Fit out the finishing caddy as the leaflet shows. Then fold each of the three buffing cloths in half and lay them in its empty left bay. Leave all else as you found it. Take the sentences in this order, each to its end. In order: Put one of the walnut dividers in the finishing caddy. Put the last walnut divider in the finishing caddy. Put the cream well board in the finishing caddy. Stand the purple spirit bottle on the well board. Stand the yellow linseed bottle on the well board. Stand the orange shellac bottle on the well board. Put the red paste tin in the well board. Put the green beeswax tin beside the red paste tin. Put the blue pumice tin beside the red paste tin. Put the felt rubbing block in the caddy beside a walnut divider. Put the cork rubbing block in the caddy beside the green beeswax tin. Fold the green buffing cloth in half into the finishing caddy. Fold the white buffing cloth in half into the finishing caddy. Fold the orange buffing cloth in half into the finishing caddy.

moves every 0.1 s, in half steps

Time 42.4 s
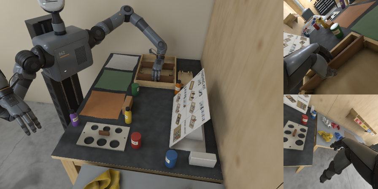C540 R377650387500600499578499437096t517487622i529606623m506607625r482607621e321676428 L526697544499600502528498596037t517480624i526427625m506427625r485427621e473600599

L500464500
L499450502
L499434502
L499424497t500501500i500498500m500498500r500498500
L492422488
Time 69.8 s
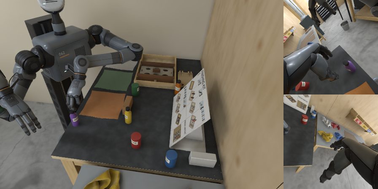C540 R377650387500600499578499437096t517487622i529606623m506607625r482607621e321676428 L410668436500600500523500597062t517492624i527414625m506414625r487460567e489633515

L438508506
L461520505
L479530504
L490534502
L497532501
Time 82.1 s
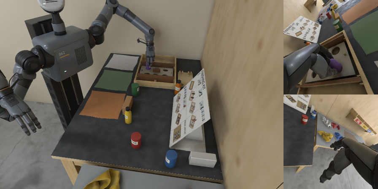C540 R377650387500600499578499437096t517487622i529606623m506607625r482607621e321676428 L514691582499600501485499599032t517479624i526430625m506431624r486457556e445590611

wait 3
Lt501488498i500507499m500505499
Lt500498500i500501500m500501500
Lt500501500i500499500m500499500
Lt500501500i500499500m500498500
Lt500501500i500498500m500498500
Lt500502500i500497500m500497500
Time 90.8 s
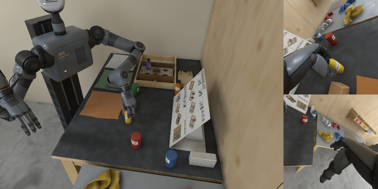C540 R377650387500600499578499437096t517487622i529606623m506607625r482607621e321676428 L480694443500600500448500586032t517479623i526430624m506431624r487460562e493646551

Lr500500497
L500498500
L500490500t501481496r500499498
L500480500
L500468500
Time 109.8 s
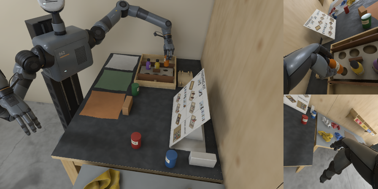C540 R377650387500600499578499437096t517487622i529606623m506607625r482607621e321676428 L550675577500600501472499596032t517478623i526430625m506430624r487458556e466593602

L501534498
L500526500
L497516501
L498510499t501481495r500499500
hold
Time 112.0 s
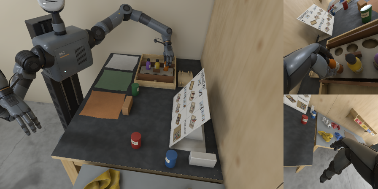C540 R377650387500600499578499437096t517487622i529606623m506607625r482607621e321676428 L550687576498600501472499596032t516478623i526430625m506430624r486457556e470598600

L500510500499500502500
L499508502
L499508502
L500510500
L499510497
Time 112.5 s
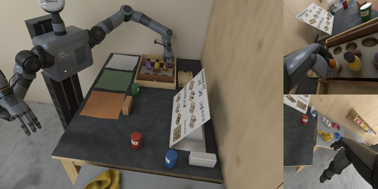C540 R377650387500600499578499437096t517487622i529606623m506607625r482607621e321676428 L550690577497600500472499596032t516478623i526430625m506430624r486457556e472600600

L498508499
L500506500
L500498500
hold
Lt503481495
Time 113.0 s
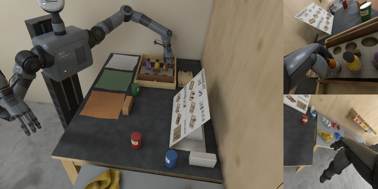C540 R377650387500600499578499437096t517487622i529606623m506607625r482607621e321676428 L549691576497600501472499596032t516478623i526430625m506430624r486457556e472600600

hold
hold
hold
L500500500t501488498i500507499m500506499
Lt500497500i500502500m500501500
Lt500501500i500499500m500499500
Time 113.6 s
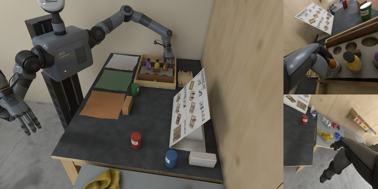C540 R377650387500600499578499437096t517487622i529606623m506607625r482607621e321676428 L550691576497600500472499596032t517479623i526430625m506430625r486457556e472600600

Lt500501500i500499500m500499500
Lt500501500i500498500m500498500
Lt500502500i500497500m500497500
Lt500506500i501491500m500493500r500501502
Lt500510500i501489500m500490500r500501505
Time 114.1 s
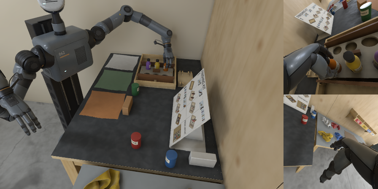C540 R377650387500600499578499437096t517487622i529606623m506607625r482607621e321676428 L550691576497600500472499596041t516483624i526425625m506425625r486457557e472600600

Lt500507500i501492499r500501505
Lr500501505
Lr500501505
Lr500501505
hold
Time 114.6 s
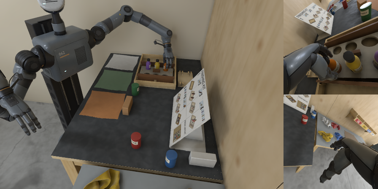C540 R377650387500600499578499437096t517487622i529606623m506607625r482607621e321676428 L550691576497600500472499596056t516490624i527417624m506417625r487459565e472600600

hold
L500490500
L500478500
L500462500
L497450501
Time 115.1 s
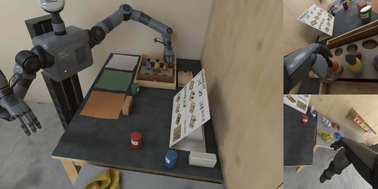C540 R377650387500600499578499437096t517487622i529606623m506607625r482607621e321676428 L550685576497600500472499596056t516490624i527417624m506417625r487459567e470598600

L499434502
L497426497t501502500i500497500m500497500
L491434476t501508500i501492500m500491500
L484448451t500508500i501492500m500491500
L476472426
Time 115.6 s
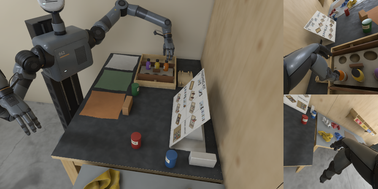C540 R377650387500600499578499437096t517487622i529606623m506607625r482607621e321676428 L547669569497600501472499596071t517497624i528410624m506409625r487459567e464591602

L471492408t500503500
L468500400501500498500i500499500
L468502400
L466502400
L466502400
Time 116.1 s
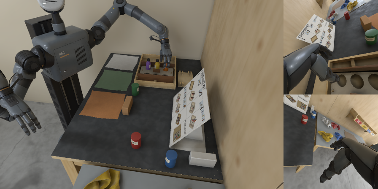C540 R377650387500600499578499437096t517487622i529606623m506607625r482607621e321676428 L540669545498600501472498596074t517499624i528408624m506408625r487459567e462589602

L466502400498500499500
L466500400
L466500400
L466502400
L468502400
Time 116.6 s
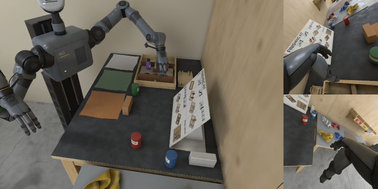C540 R377650387500600499578499437096t517487622i529606623m506607625r482607621e321676428 L531670517498600501472499596074t517499624i528408624m506408625r487459567e468593600

L468502400
L468502400499500497500
L468502400
L466504400
L468504400
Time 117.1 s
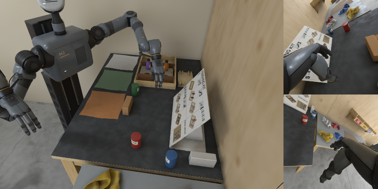C540 R377650387500600499578499437096t517487622i529606623m506607625r482607621e321676428 L521671487499600501472499596074t517499624i528408624m506408625r487459567e480607593

L466504400
L468504400e546556435
L468504400e541550426
L468506400e536548418
Re500500500 L465506401e532544413
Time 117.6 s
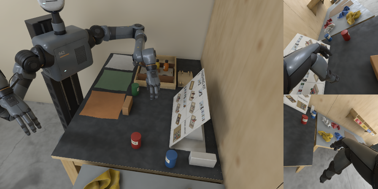C540 R377650387500600499578499437096t517487622i529606623m506607625r482607621e321676428 L514672462499600501472499596074t517499624i528408624m506408625r487459567e493623574

L465506401e524538412
L465506401e518534405
L468504400e511526406
L466506400
L465506401
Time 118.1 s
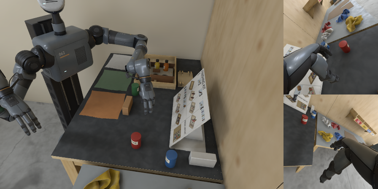C540 R377650387500600499578499437096t517487622i529606623m506607625r482607621e321676428 L504674432499600501472499596074t517499624i528408624m506408625r487459567e497631548

L467506402
L469506403
L470506410
L473506418
L476508430
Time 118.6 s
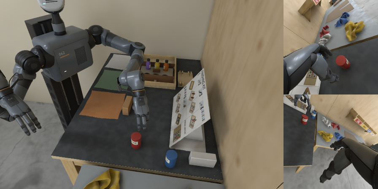C540 R377650387500600499578499437096t517487622i529606623m506607625r482607621e321676428 L495676407500600501472499596074t517499624i528408624m506408625r487459567e492634522

L481512444e478496442
L490520463
L494530480
L499536493
L503534499500500500500
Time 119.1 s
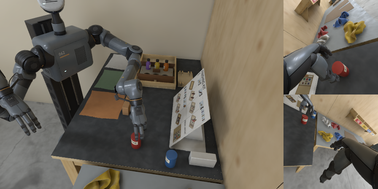C540 R377650387500600499578499437096t517487622i529606623m506607625r482607621e321676428 L493683400500600500472500596074t517499624i528408624m506408625r487459567e488635513

L500526500
L500518500
hold
hold
hold
hold
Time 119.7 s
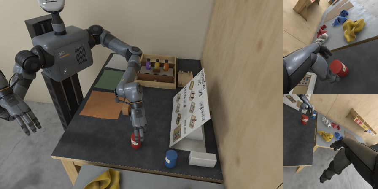C540 R377650387500600499578499437096t517487622i529606623m506607625r482607621e321676428 L493686400500600500472500596074t517499624i528408624m506408625r487459567e487637513

L497506501
L497512503499500497500
L497518503
L497522501
L497524501
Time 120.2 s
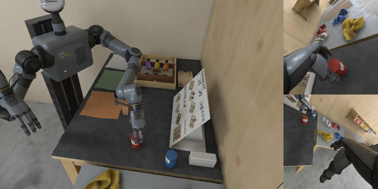C540 R377650387500600499578499437096t517487622i529606623m506607625r482607621e321676428 L493690400501600500472500596074t517499624i528408624m506408625r487459567e487639514

L499520502500498500500
L500514500
L500510500
hold
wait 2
Lt500494500i499507500m500505500
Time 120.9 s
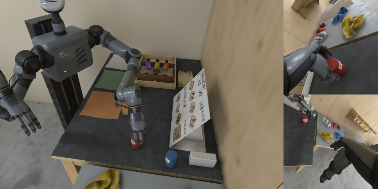C540 R377650387500600499578499437096t517487622i529606623m506607625r482607621e321676428 L493693400501600500471500596074t517499624i528408624m506408625r487459567e486641514

L500500500t500489500i499512500m500511500
Lt500488500i499513500m500512500
Lt500489500i499512500m500512500
Lt500490500i500505500m500505500
Lt500502500i500499500m500506500
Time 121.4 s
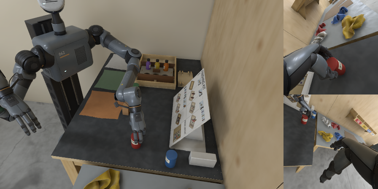C540 R377650387500600499578499437096t517487622i529606623m506607625r482607621e321676428 L493693400501600500471500596049t517487624i526422625m506422625r487459567e486641514

Lt500497500i500502500m500502499
Lt501489498i499507499m500506498r500500498
Lt502478496i499511498m500509497r500500497
Lt502478496i499511498m500510497
Lt501477496i499513498m500512497r500500497
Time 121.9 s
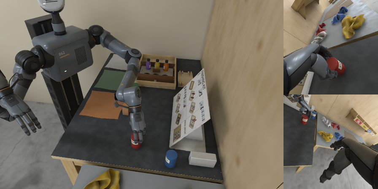C540 R377650387500600499578499437096t517487622i529606623m506607625r482607621e321676428 L493693400501600500471500596046t517485623i526423624m506423624r487459564e486641514

Lr500500497
hold
Lt502477496r500500497
hold
L500494500
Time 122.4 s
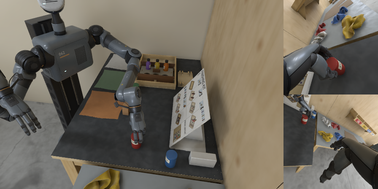C540 R377650387500600499578499437096t517487622i529606623m506607625r482607621e321676428 L493693400501600500471500596045t516485623i526424624m506424624r487459560e486641514

L500484500r500499497
L500472500
L499460502
L499446502e510472502
L499432502r500499499e511464500
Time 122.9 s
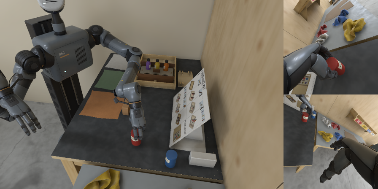C540 R377650387500600499578499437096t517487622i529606623m506607625r482607621e321676428 L493685400501600500471501596045t516485623i526424624m506424624r487458557e488637514

L503426508500502500500e513466506
L506428520e517468516
L513438539500502500500
L520456559500504500500
L526474579502506501500
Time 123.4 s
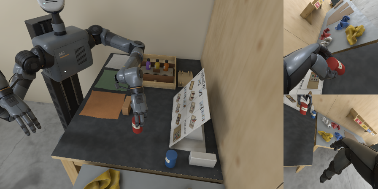C540 R377650387500600499578499437096t517487622i529606623m506607625r482607621e321676428 L495668408501600499473501596045t516485623i526424624m506424624r486457556e493630522

L529488592502506501500
L532496600501506503500
L533500604501506503500
L534500602500506500500e508488602
L532500601500508500500e500478603
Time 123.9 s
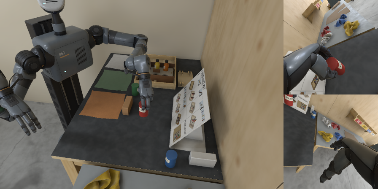C540 R377650387500600499578499438096t517487622i529606623m506607625r482607621e321676428 L502666432501600499478501598045t516485623i526424624m506424624r486457556e497629548

L532500601502508501500
L534500602502506501500
L533500604501506503500
L531500603501506503500
L531500603502506501500
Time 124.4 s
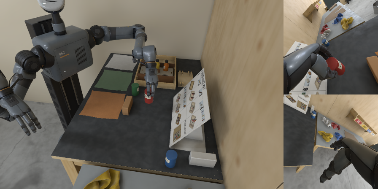C540 R377650387500600499578499437096t517487622i529606623m506607625r482607621e321676428 L511666462500600500485500599045t516485623i526424624m506424624r486457556e493622575

L530500605502508501500
L526500604502508501500
L526500604500506500500
L525500603499506502500
L524498605501506503500
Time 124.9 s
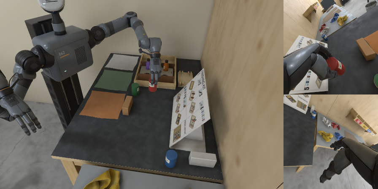C540 R377650387500600499578499437096t517487622i529606623m506607625r482607621e321676428 L518667491500600500492500600045t516485623i526424624m506424624r486457556e479606594

L522498604502506501500
L522500604500508500500
L521500606500508500500
L519500605502508501500t503477496i499511498m500510498
L519500605502508501500e465470511
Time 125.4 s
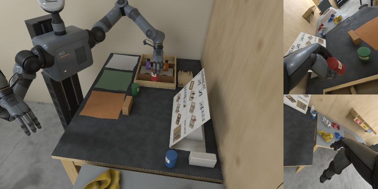C540 R377650387500600499578499437096t517487622i529606623m506607625r482607621e321676428 L523667519500600500499500600045t516485623i526424624m506424624r486457556e465589600

L518502607502506501500
L517502604502506501500
L515502599502508501500
L514502587
L514506578500506500500
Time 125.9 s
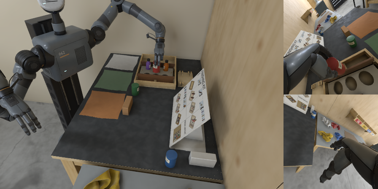C540 R377650387500600499578499437096t517487622i529606623m506607625r482607621e321676428 L527667546500600500504500600045t517485624i526424624m506424625r486457556e458584602

L510514561
L506526542502504501500
L503536523
L502542510
L502540501
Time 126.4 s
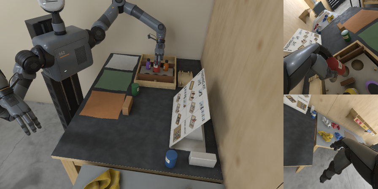C540 R377650387500600499578499437096t517487622i529606623m506607625r482607621e321676428 L529675557500600500507500600045t517485624i526424624m506424625r486457556e460587602

L500534500
L500526500
L498518499
L498510499
hold
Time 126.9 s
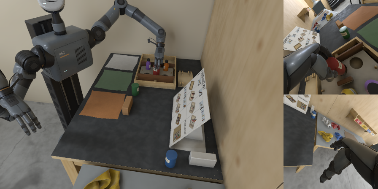C540 R377650387500600499578499437096t517487622i529606623m506607625r482607621e321676428 L529681556500600501507499600045t517485624i526424624m506424625r486457556e463589602

hold
hold
L500500500
L497504501
L497508501
L497508501
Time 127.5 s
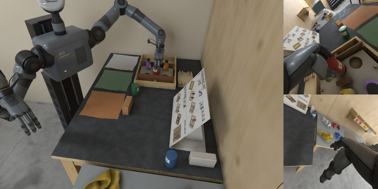C540 R377650387500600499578499437096t517487622i529606623m506607625r482607621e321676428 L529683557500600501507499600045t517485624i526424624m506424625r486457556e463589602

L497508501
L497510501
L498510499
L500508500
L500508500
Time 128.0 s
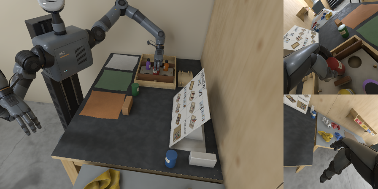C540 R377650387500600499578499437096t517487622i529606623m506607625r482607621e321676428 L528686557500600501507499600045t517485624i526424624m506424625r486457556e464590601

L500510500
L500510500
L500510500
L498510499
L497510501
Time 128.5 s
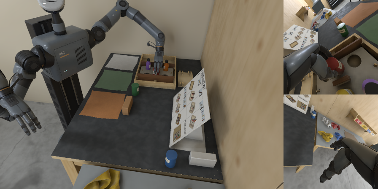C540 R377650387500600499578499437096t517487622i529606623m506607625r482607621e321676428 L528689557500600501507499600045t517485624i526424624m506424625r486457556e465591601

L499508502
L500508500
L500510500
L500510500
L500508500
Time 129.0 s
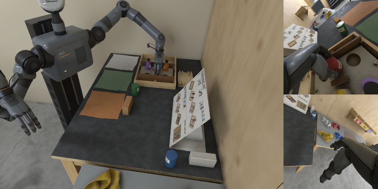C540 R377650387500600499578499437096t517487622i529606623m506607625r482607621e321676428 L528691557500600501507499600044t517485624i526424624m506424625r486457556e466593601

L500498500
hold
hold
hold
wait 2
L500500500t502479497i499510499m500509498
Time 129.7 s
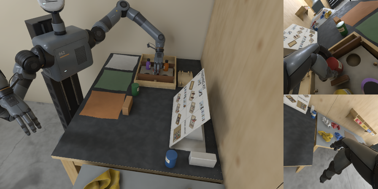C540 R377650387500600499578499437096t517487622i529606623m506607625r482607621e321676428 L528691557500600501507499600044t517485624i526424624m506424625r486457556e466593601

Lt501491499i500505499m500504499
Lt500501500i500500499m500499500
Li500499500
Lt500502500i500498500m500498500
Lt500502500i500498500m500498500
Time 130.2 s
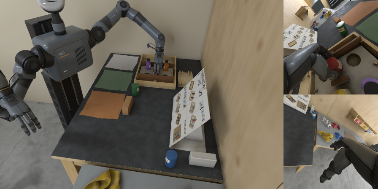C540 R377650387500600499578499437096t517487622i529606623m506607625r482607621e321676428 L528691557500600501507499600048t517487624i526422624m506422625r486457556e466593601

Lt500504500i500497500m500496500
Lt500506500i501493500m500492500r500502505
Lt500504500r500501505
Lm500496500r500501505
Lr500501506
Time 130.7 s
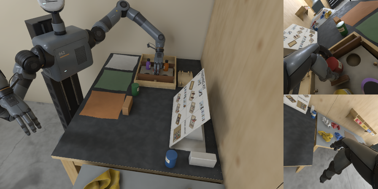C540 R377650387500600499578499437096t517487622i529606623m506607625r482607621e321676428 L528691557500600501507499600062t517493624i527415624m506414625r487459561e466593601

Lr500501505
hold
Lr500500502
hold
hold
L498494499
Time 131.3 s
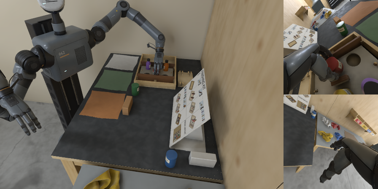C540 R377650387500600499578499437096t517487622i529606623m506607625r482607621e321676428 L528691557500600501507499600062t517493624i527414624m506414625r487460567e466593601

L498484499
L500468500
L499456502t500501500i500499500m500499500
L495446496t500506500i501494500m500494500
L490442489
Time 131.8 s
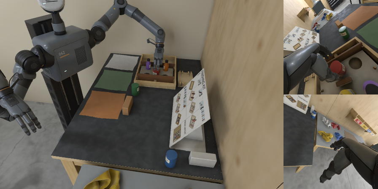C540 R377650387500600499578499437096t517487622i529606623m506607625r482607621e321676428 L528680556500600501507499600068t517496624i527411624m506411625r487460567e462588602

L474454469
L455476447
L444492434
L439498429e481488505
L438500429e483492503
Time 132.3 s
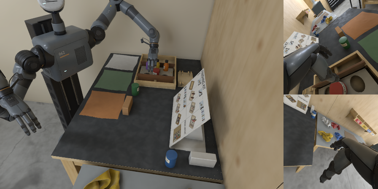C540 R377650387500600499578499437096t517487622i529606623m506607625r482607621e321676428 L516676542500600501507499600074t517499624i528409624m506408625r487460567e456583602

L436500426
L436500426
L438498427
L440500432
L443500436
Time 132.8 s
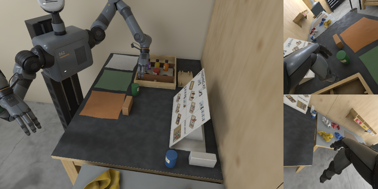C540 R377650387500600499578499437096t517487622i529606623m506607625r482607621e321676428 L498676521500600501507499600074t517499624i528409624m506408625r487460567e454581601

L454500445
L464502458e512492488
L471504466498498499500e510474472
L477512472e514472464
L485524480499500502500e520484469
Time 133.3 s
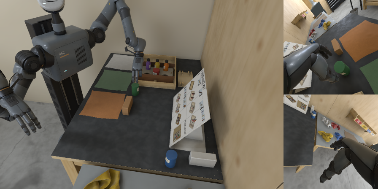C540 R377650387500600499578499437096t517487622i529606623m506607625r482607621e321676428 L489678510500600501507499600074t517499624i528409624m506408625r487460567e458576596

L491530490499500502500
L499532497
L502526501
L502518501
hold
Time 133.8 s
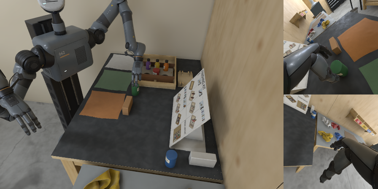C540 R377650387500600499578499437096t517487622i529606623m506607625r482607621e321676428 L489684509500600500507500600074t517499624i528409624m506408625r487460567e463578593

hold
L500500500
hold
hold
L500506500
L498512499
